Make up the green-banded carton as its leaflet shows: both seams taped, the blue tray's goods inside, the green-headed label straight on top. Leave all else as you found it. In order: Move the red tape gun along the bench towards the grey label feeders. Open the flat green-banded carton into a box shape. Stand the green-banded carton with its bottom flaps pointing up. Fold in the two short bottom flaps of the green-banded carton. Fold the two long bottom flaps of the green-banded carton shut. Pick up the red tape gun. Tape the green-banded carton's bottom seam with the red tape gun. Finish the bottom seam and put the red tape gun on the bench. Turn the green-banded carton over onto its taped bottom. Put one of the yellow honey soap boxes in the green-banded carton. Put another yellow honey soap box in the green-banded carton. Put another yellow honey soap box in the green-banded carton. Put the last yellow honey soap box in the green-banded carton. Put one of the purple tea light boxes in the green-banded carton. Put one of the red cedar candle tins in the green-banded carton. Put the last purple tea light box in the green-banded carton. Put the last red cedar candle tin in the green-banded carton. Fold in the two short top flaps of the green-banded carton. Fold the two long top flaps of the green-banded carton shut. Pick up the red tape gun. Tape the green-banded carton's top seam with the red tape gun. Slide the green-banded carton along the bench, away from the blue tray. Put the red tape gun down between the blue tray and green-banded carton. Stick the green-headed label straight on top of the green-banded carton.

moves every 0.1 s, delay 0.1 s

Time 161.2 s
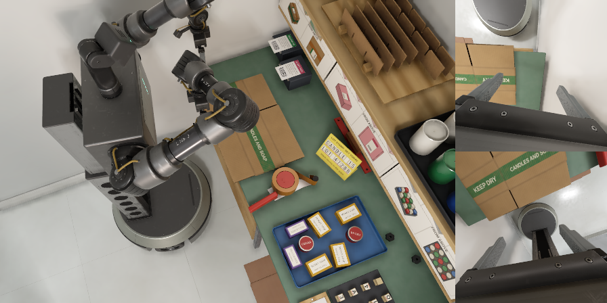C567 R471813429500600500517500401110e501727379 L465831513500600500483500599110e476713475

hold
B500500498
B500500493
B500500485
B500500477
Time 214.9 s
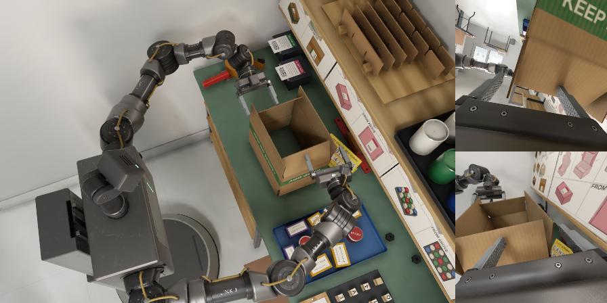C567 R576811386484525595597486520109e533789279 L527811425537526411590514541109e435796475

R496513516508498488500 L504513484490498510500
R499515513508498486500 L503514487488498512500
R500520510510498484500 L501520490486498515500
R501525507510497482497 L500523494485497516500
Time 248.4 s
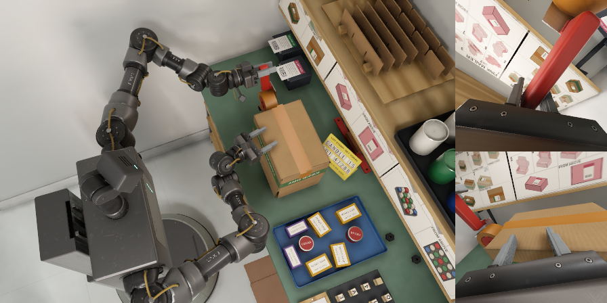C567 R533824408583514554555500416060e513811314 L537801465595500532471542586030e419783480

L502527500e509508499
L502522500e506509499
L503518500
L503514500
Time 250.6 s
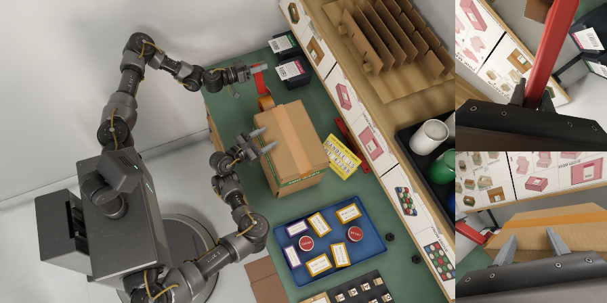C567 R533824408583514554555500416060e513811314 L531817483595500532474556578022e413788481

L501505503500500500500
hold
hold
L502503501501500501510
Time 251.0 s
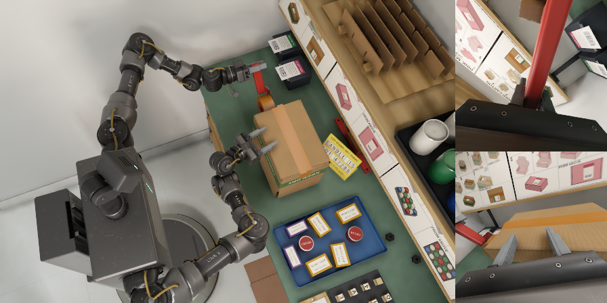C567 R533824408583514554555500416060e513811314 L531818484595500532474556578022e413788480

L502503501501500501508
hold
hold
L503503501
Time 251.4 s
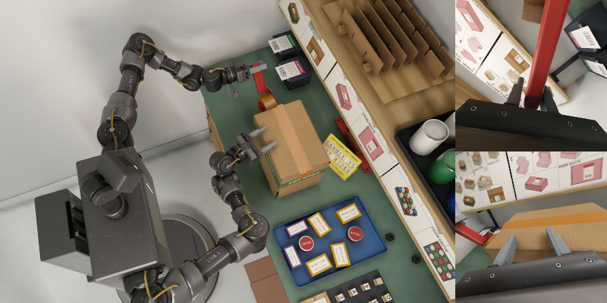C567 R533824408583514554555500416060e513811314 L531818483595500532474556579030e413788480

L503506498
L503511494
L504518488
L504525484
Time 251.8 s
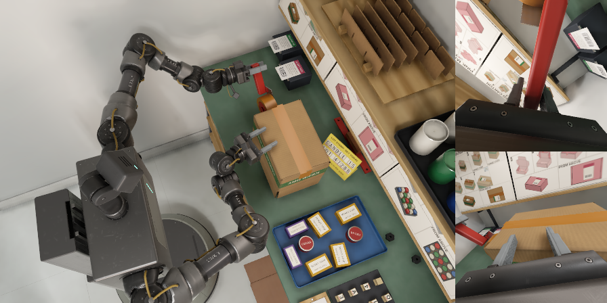C567 R533824408583514554555500416060e513811314 L531820482595500532474555579030e415790480

L505531481
L505533480
L504532480
L503529482e519517494
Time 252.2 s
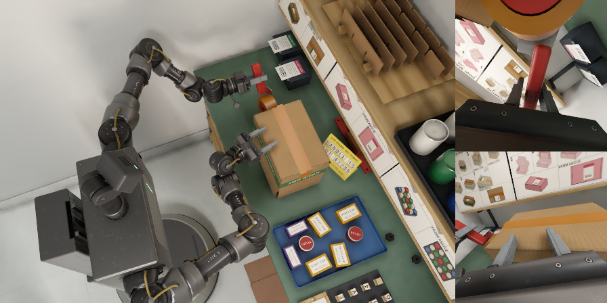C567 R533824408583514554555500416060e513811314 L532831474595500531474555579030e421797478

L503523486
L504517490
hold
L503505498
